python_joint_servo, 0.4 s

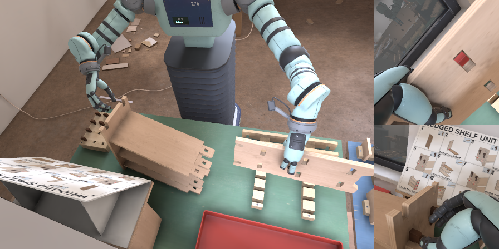R joints 50 46 -13 111 82 -98 90, 555 -167 1106, 14 52 -85, 99 -10 10, 25, tips 12 21 104, 18 57 105, 3 61 106. L joints 60 45 -5 64 73 -99 30, 657 396 1046, 0 0 -100, -100 4 0, 7, tips 14 -27 104, 21 -46 105, 4 -47 105. Torso joints 266. Base. Camera 991 298 1692, -53 -26 -81, -23 96 -15
right.servo_j([0.875, 0.801, -0.227, 1.945, 1.434, -1.704, 1.566])
right.gripper.move(0.025)
right.move_thumb(0.012, 0.021, 0.104)
right.move_index(0.018, 0.057, 0.105)
right.move_middle(0.003, 0.061, 0.106)
left.servo_j([1.048, 0.792, -0.090, 1.115, 1.275, -1.725, 0.529])
left.gripper.move(0.007)
left.move_thumb(0.014, -0.027, 0.104)
left.move_index(0.021, -0.046, 0.105)
left.move_middle(0.004, -0.047, 0.105)
torso.move(0.266)
base.move(0.000, 0.000, 0.000)

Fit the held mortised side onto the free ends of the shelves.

right.servo_j([1.018, 0.816, -0.187, 1.748, 1.725, -1.746, 1.052])
right.gripper.move(0.024)
right.move_thumb(0.012, 0.022, 0.104)
right.move_index(0.018, 0.058, 0.106)
right.move_middle(0.003, 0.059, 0.105)
left.servo_j([1.047, 0.793, -0.090, 1.116, 1.275, -1.727, 0.530])
left.gripper.move(0.000)
left.move_thumb(0.015, -0.051, 0.094)
left.move_index(0.017, -0.033, 0.098)
left.move_middle(0.004, -0.040, 0.101)
